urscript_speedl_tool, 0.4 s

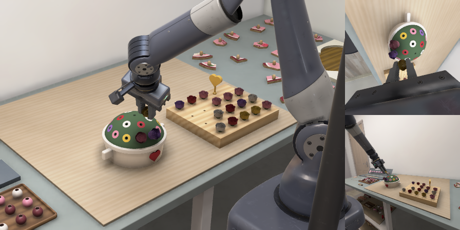R -40 708 1253, 2 89 46, -84 -24 49, 21. Base. Camera 881, 2 50 87, 100 -3 0

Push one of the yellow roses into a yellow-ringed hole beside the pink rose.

speedl(in_tool([0.184, 0.039, -0.004, -0.17, -0.51, 0.25]), a=5)
rq_move(220)
set_base([0.000, 0.000, 0.000])
